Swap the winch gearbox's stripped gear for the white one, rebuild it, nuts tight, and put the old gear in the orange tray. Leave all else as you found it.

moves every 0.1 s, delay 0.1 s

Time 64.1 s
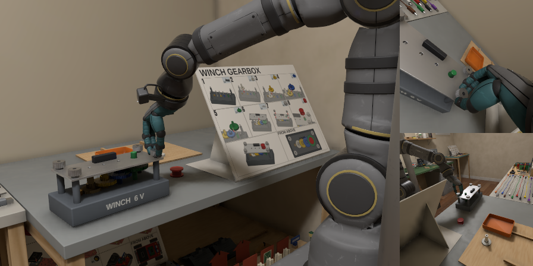C512 R476546433501600499434502575015t513526604i520554605m506553605e560478376

R500500500500443501500
R500501500500441501500
R500500500499437501500
R500500500499432502500
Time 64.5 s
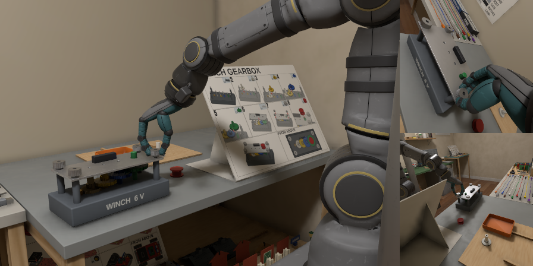C512 R476546433502600500404502530015t513526603i520554605m506553605e560478379

R499500500499428502500
R499500499499430502500
R499500499499440502500
R500500499499466501500t501507499i499495499m500496499
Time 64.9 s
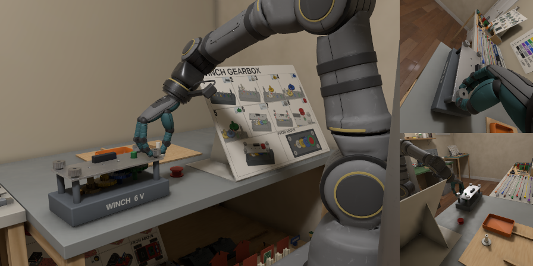C512 R476546433500600501414501449015t512525603i520553605m506553605e543481388

R500500499499506500500t500501500i500501500m500501500
R501500499499541499500t500501500i500502500m500502500
R501500500499564499500t500500499i500503500m500502500
R501500500499570500500t501499499m500502500
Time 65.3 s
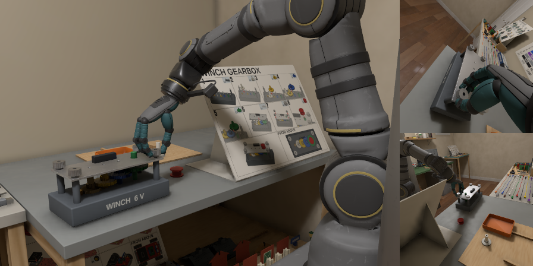C512 R476546433501600500405501470019t512524604i520555605m506555605e548480385

R500499500500568501500t500498500i500503500m500502500
R500498500500563501500t500498500m500502500
R499498500501560502500t500499500
R498498500501558502500
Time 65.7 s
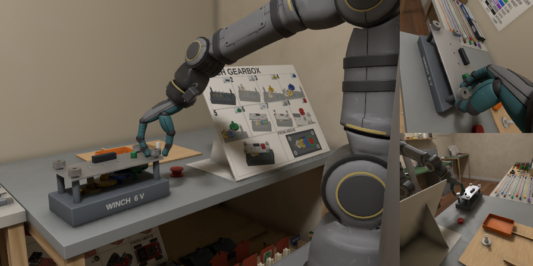C512 R477546433502600499409502541023t512522603i520558605m506558605e560479379

R498498500501558501500
R498498501501561501500
R498498502501565500500
R499499502502570500500
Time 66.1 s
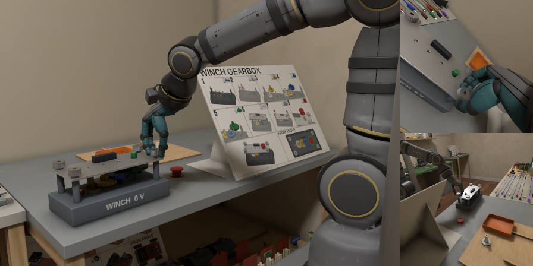C512 R476546432501600498452502588023t512523603i520558605m506558605e558478376

R499498503502574500500t501499501i500498500m500497500
R500498502502576500500t501501501i500495500m500495500
R500499502502573499500i500495500m500495500
R500500500502545499500t500503501i500495500m500494500
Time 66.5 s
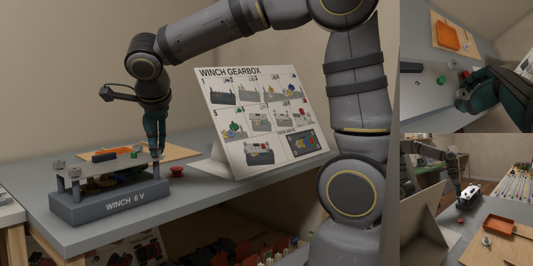C512 R476546433499600499530502595019t513523604i520555605m506555606e544480384

R500500500501510499500t500503501i500495500m500499500
R501500499500472499500t500501500i500499500m499498499
R501500500500447499500t501506498i499497499m499496498
R501500500500432500500t501511496i499494498m499493497
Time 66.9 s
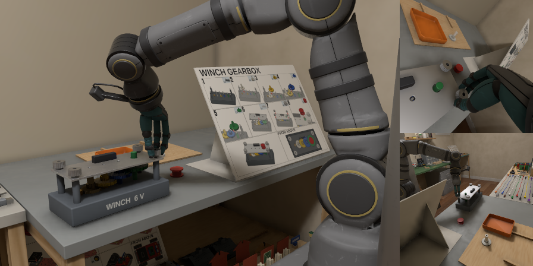C512 R476546433500600499523501597017t513524605i520554606m505553605e545480383

R501500500500427500500t501515495i499491497m500491497
R501499500500429500500m500492497
R500499500500434501500t500513496
R500499500501439501500i498491497e522500501
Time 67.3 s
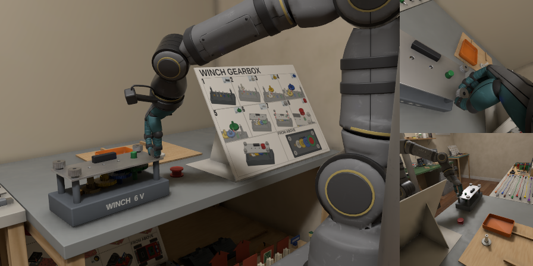C512 R476546433501600498448502585015t514526604i521553606m505553605e558478376

R500499500501442502500
R501499500500443501500
R501500501500441501500
R500500500500438501500
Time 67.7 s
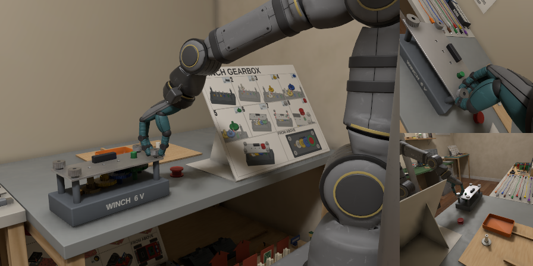C512 R476546433501600500411501545015t513526604i520553606m505553605e561478378

R500499500500434502500
R500499500499430502500
R500499500499430502500
R500499500499439502500
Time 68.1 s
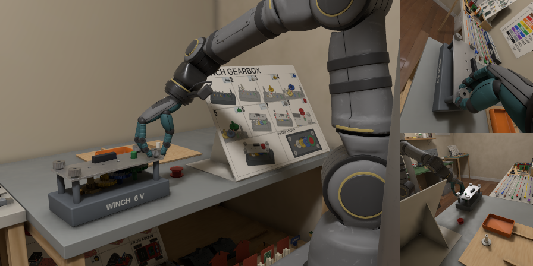C512 R476546433501600501406501466015t513526604i520553605m505553605e547480386

R500499500499462501500t500508498i499495498m500495498
R500499500499502501500t500502500i500499500m500499500
R500499500499538500500t500500499i500501500m500501500
R501499500500563500500t500500499i500502500m500502500
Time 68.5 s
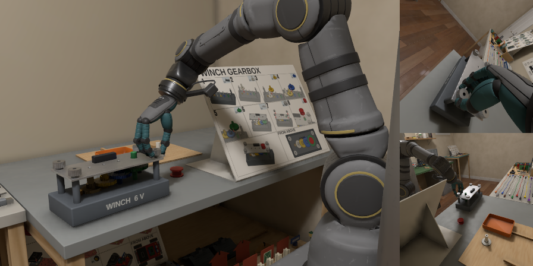C512 R476546433500600500416500445017t513524604i520553605m505553606e540482389

R501500500500571500500t501499500i500503500m500503500
R501499500500569500500t501498500i500503500m500503500
R500498500500564501500t500497500i500504500m500503500
R499497501501560502500t500498500m500502499
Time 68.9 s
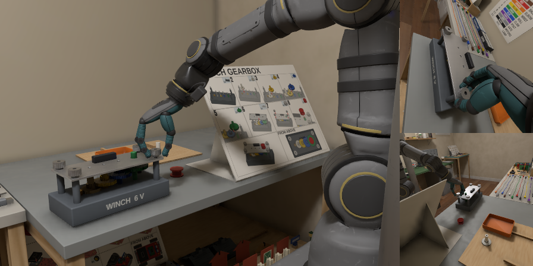C512 R477546432502600499403503524023t513522604i520558605m505558606e559478381

R498498501501558502500i500501500
R498498500501557501500i500501500m500501500
R498499501501560501500t500499500
R498498502502564500500
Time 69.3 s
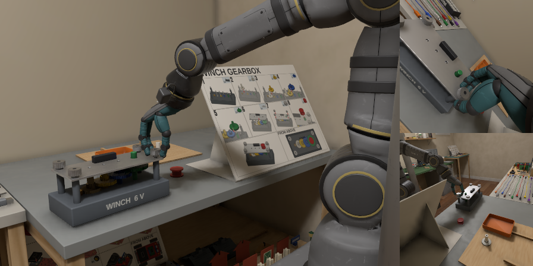C512 R476546432501600498430502571026t513521604i520559605m505559605e561478377

R499498503502570500500
R499498503503573500500t500500501i500498500m500498500
R500498502502576500500t500504501i500495500m500494500
R500499501502575500500i500495500
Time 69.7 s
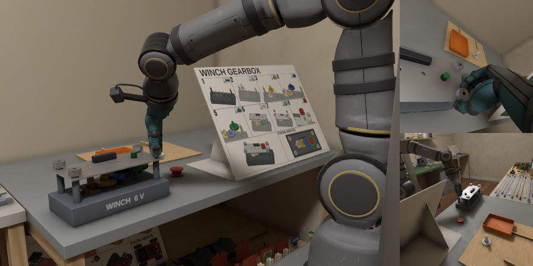C512 R476546433500600498498502600026t513520604i520558605m505559606e552479379

R500499500501558499500t500505500i500494500m500494500
R500500500501535499500t500506500i500494500m500494500
Rt500501500i500496500m500499500
R501501500500505499500t501507498i499497499m500497498
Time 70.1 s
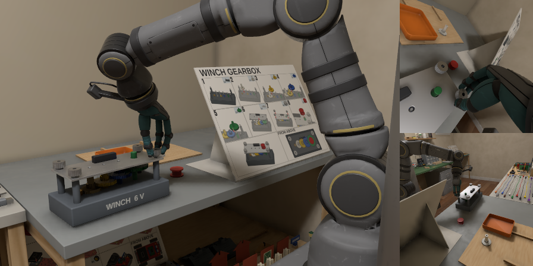C512 R476545433499600500555500583017t512524605i521553606m505554606e537482387

Rt502513496i498495498m500494497
Rt502516495i498494497m500492496
Rt502514496m500493497
R501500501500496500500i499493498
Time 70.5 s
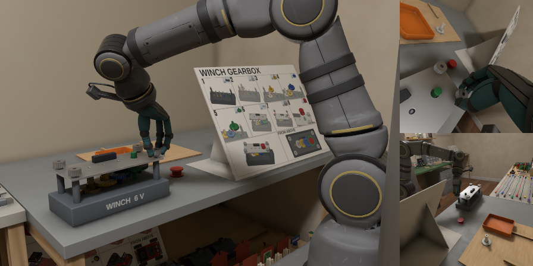C512 R476546433500600500556500583015t512525605i520553605m505553605e537483387

R501499501500486500500t502514495
R501499501500471500500t502515495
R501499501500454500500
R501500501500441500500i498492497m500493497
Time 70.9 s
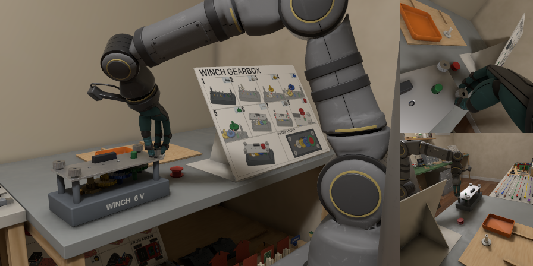C512 R476546433500600500534500594015t513525604i521553605m505553605e542481384

R501500501500433500500t502516495
R500500500500431500500
R500499500500432501500
R500499500500435501500
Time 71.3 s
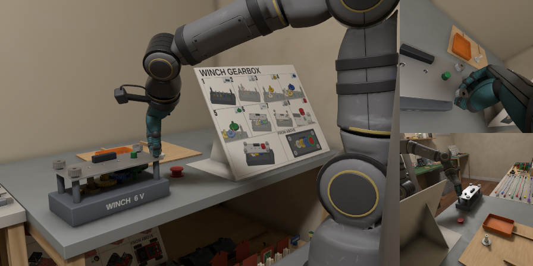C512 R476546433501600499471501596015t514526604i520554605m506553605e554478378

R500499501500439501500
R500500501501442501500t500514495i498490497m499492497
R500500501500443501500
R500500500500442501500
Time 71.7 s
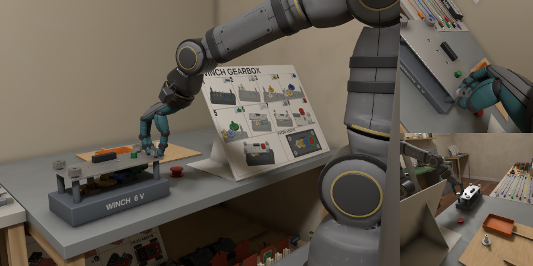C512 R476546433501600500413501550015t514527604i520554605m505553605e561478378

R500500500499439501500
R499500500499435502500
R499499500499433502500
R499499500499440502500
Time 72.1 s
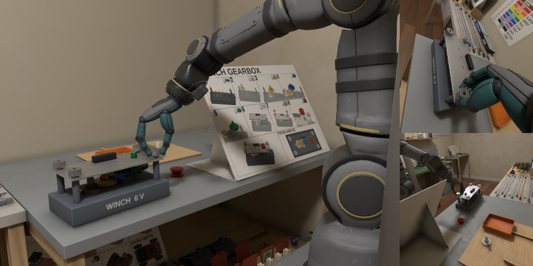C512 R476546433501600500401501484015t513527604i520554605m504553605e552479384

R499499500499457502500t500510497i499493498m500494498
R500500500499494501500t500503499i500498499m500498499
R500500499499530500500t501500500i500501500m500501500
R501500499500556499500t500499500i500502500m500502500
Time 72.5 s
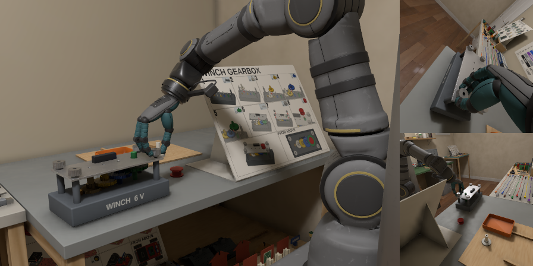C512 R476546433500600500407500463017t513525604i520554605m504554605e546480386

R501500499500566500500i500503500m500502500
R500499500500566501500t500498500i500503500m500502500
R499498501501563502500t500497500i500504500m500503500
R498497501501559502500
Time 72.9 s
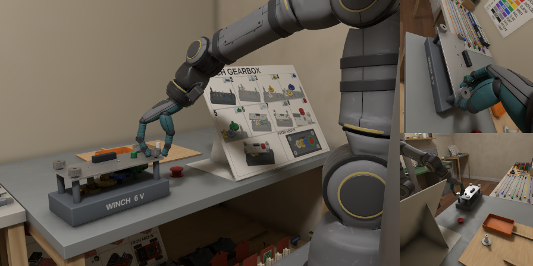C512 R477546433502600499405502532023t513523604i520559605m504558606e560478380

R498498500501557501500
R498498500501557501500t500498500i500499500
R498499501501561501500t500498500i500499500m501500500
R499498502502566500500
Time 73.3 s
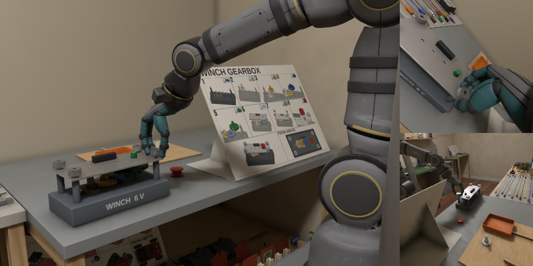C512 R476546432501600498442502582026t513521604i520559605m504559606e559478376

R499498503502570500500
R499498503502571500500t500502500i500497500m500497500
R499498502502572500500t500504500i500495500m500494500
R500499501502569499500t500504500i500495500
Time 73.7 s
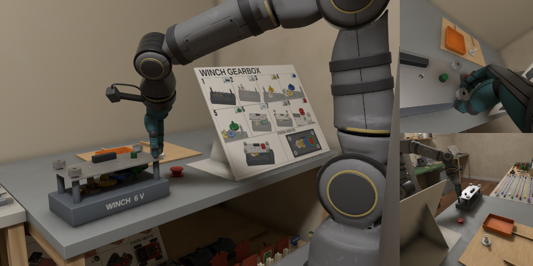C512 R476546433499600498505502600024t513521604i520558605m505558606e551479380

R500500500501551499500t500504500i500495500m500494500
Rt500499500i500495500m500494500
Rt500502500i500499500m500498499
Rt501508498i499497499m500496498
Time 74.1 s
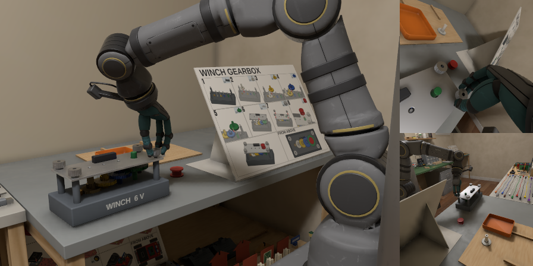C512 R476546433499600500555500583018t512523605i521553606m505553606e538482387

Rt502515496i498495498m500494496
Rt502516495i498493497m500492496
R501500501500496500500t502516495i499491497m500491496
R501500501500489500500
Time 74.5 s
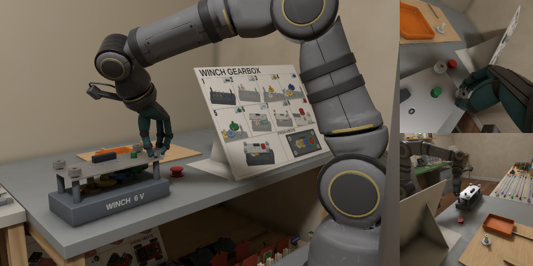C512 R476546433500600500556500583015t513525604i520553605m506553605e537482387

R501499501500478500500
R500499501500467500500
R500499500500459500500
R500499500500454500500
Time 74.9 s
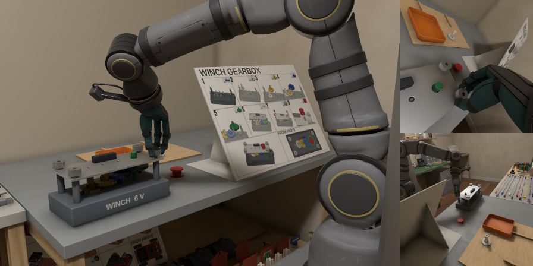C512 R476546433500600500528500596015t513525604i521553605m506552605e544480384

R500499500500452500500
R500499500500452500500
R500499500500452500500
R500499500500452501500
